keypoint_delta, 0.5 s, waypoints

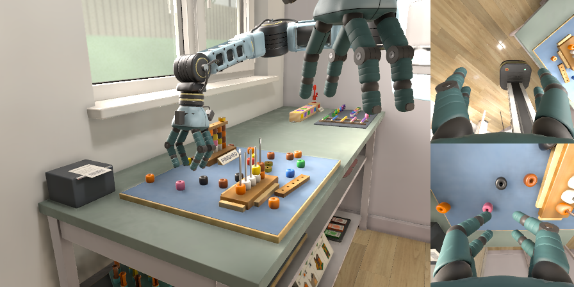R -70 245 748, -7 99 -15, 85 -2 -53, 33, tips 19 -25 131, 19 25 131, -19 25 131, -19 -25 131. L 153 48 387, 0 100 0, -23 0 97, 112, tips 19 66 131, 19 -66 131, -19 -66 131, -19 66 131. Base. Camera 337, -1 26 97, 100 4 0

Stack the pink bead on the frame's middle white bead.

R465525501493500506501501502t500499500i500500500m500500500r500500500 L500500500500500500500500500 B500500500
